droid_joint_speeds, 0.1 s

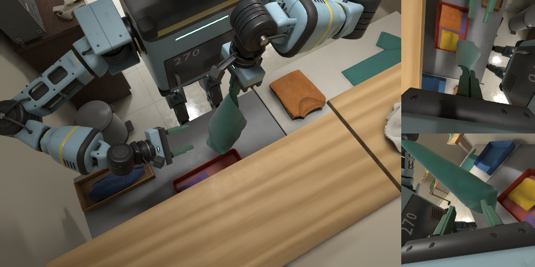R joints 82 80 -84 128 146 -42 -41, 326 -178 325, 0 93 -38, 79 -23 -57, 55. L joints 117 12 -70 103 109 -102 6, 329 -19 479, 0 -12 -99, -100 1 -1, 2. Torso joints 500. Base. Camera 610 -234 1045, -35 13 -93, 47 88 -6

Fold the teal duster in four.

[-0.06, 0.05, 0.16, -0.17, 0.27, -0.34, -0.74, 0.50, 0.00, 0.00, 0.00, -0.01, 0.00, 0.00, 0.00, 0.97, 0.000, 0.000, 0.000, 0.00]
